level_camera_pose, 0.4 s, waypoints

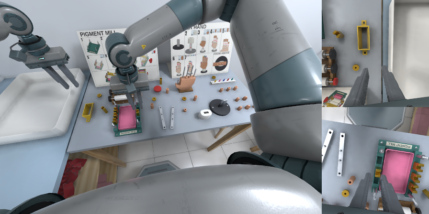R -109 410 293, 0 100 0, -99 0 -17, 25. L -437 369 389, 0 100 0, -95 0 -30, 32. Camera 500, 0 82 57, 100 0 0
R473603323500600500401500483025 L391592347500600500405500470032

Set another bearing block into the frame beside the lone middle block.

R489592349500600500401500483084 L421607331500600500432500427032
